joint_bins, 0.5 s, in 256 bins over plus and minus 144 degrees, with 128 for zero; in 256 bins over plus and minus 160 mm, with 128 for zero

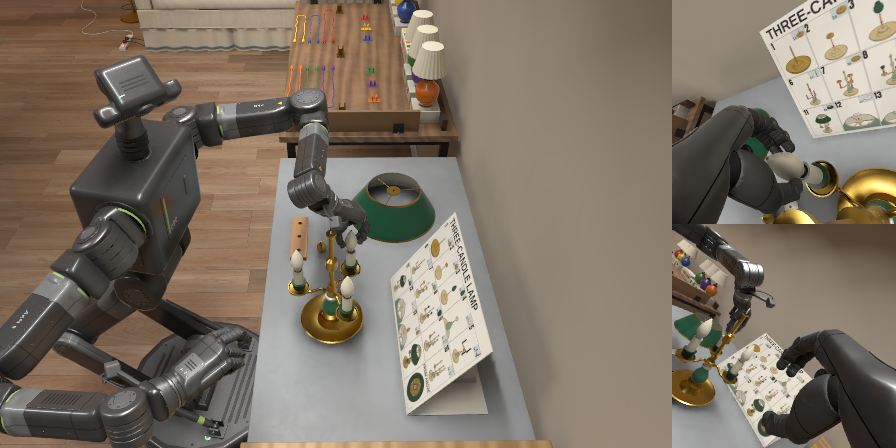R joints 119 112 -105 112 153 -62 -70, 332 -374 340, 35 54 -76, 41 64 65, 49, tips 15 15 124, 24 79 125, 6 78 125, -10 40 66, -22 39 60. L joints 100 18 -93 102 63 -105 116, 493 56 241, 0 0 -100, -81 -59 0, 29, tips 16 -24 124, 24 -68 126, 6 -69 125, -10 -40 66, -21 -39 59. Torso joints 259. Base. Camera 612 -890 1197, -12 72 -69, 99 16 0

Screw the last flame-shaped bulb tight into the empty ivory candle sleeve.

128 128 128 128 128 128 128 130 128 128 128 128 128 128 128 128 128 128 128 128 128 128 128 129 136 127 135 125 145 106 25 128 119 126 127 132 127 128 131 126 128 128 126 129 128 125 128 128 128 128
